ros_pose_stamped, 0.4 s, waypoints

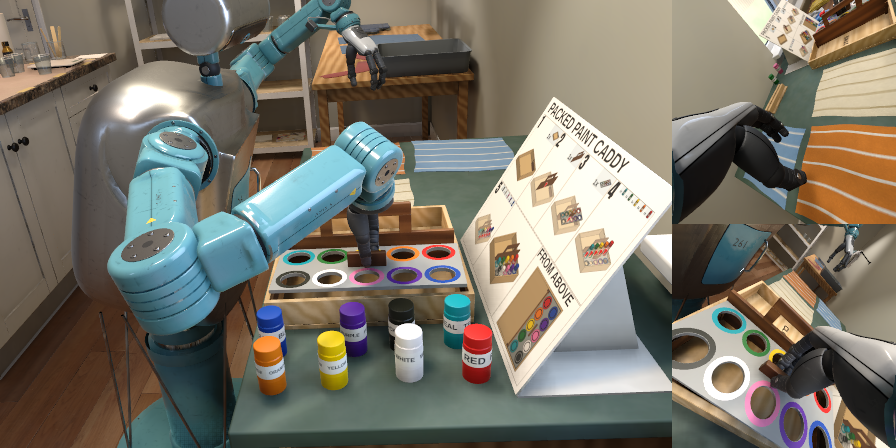R 413 -262 85, 0 0 -100, 5 100 0, 4, tips 15 37 124, 21 56 125, 4 57 124. L 421 436 202, 1 0 -100, -71 71 -1, 59, tips 15 -10 124, 21 -84 126, 4 -84 125. Base. Camera 425 -1063 518, -6 90 -42, 100 4 -7
right_pose: {position: {x: 0.4128, y: -0.2623, z: 0.0851}, orientation: {x: 0.027, y: 1.000, z: 0.001, w: 0.001}}
right_gripper: {position: 0.0038}
right_thumb: {thumb_x: 0.0151, thumb_y: 0.0373, thumb_z: 0.1239}
right_index: {index_x: 0.0206, index_y: 0.0556, index_z: 0.1252}
right_middle: {middle_x: 0.0044, middle_y: 0.0566, middle_z: 0.1244}
left_pose: {position: {x: 0.4211, y: 0.4364, z: 0.2016}, orientation: {x: -0.382, y: 0.924, z: -0.002, w: 0.002}}
left_gripper: {position: 0.0591}
left_thumb: {thumb_x: 0.0147, thumb_y: -0.0100, thumb_z: 0.1244}
left_index: {index_x: 0.0214, index_y: -0.0838, index_z: 0.1255}
left_middle: {middle_x: 0.0043, middle_y: -0.0844, middle_z: 0.1251}
base: {forward: 0.0000, left: 0.0000, turn_left: 0.000}

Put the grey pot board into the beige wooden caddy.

right_pose: {position: {x: 0.4131, y: -0.2607, z: 0.0831}, orientation: {x: 0.019, y: 1.000, z: 0.006, w: -0.002}}
right_gripper: {position: 0.0000}
right_thumb: {thumb_x: 0.0196, thumb_y: 0.0693, thumb_z: 0.1080}
right_index: {index_x: 0.0195, index_y: 0.0323, index_z: 0.1133}
right_middle: {middle_x: 0.0048, middle_y: 0.0461, middle_z: 0.1191}
left_pose: {position: {x: 0.4212, y: 0.4364, z: 0.2015}, orientation: {x: -0.382, y: 0.924, z: -0.002, w: 0.002}}
left_thumb: {thumb_x: 0.0148, thumb_y: -0.0105, thumb_z: 0.1244}
left_index: {index_x: 0.0214, index_y: -0.0840, index_z: 0.1255}
left_middle: {middle_x: 0.0043, middle_y: -0.0838, middle_z: 0.1252}
base: {forward: -0.0001, left: -0.0002, turn_left: 0.000}
